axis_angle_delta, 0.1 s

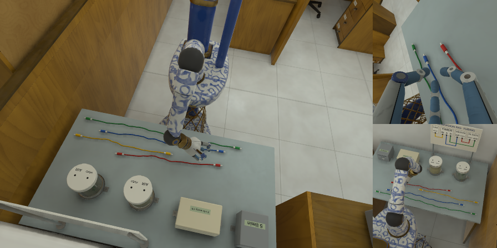R 469 157 86, -21 64 -74, 35 -65 -67, 25, tips 0 -20 146, 18 10 146, -18 10 146. Base. Camera 951 82 1102, -52 -4 -85, -19 98 7

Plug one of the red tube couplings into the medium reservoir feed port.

position: 3.2 2.1 -0.1; rotation: 0.11 0.25 -0.96 14.0; gripper: 2.5; thumb: 0.0 -0.1 0.0; index: 0.0 0.0 0.0; middle: 0.0 0.0 0.0
base: 0.0 0.0 0.0
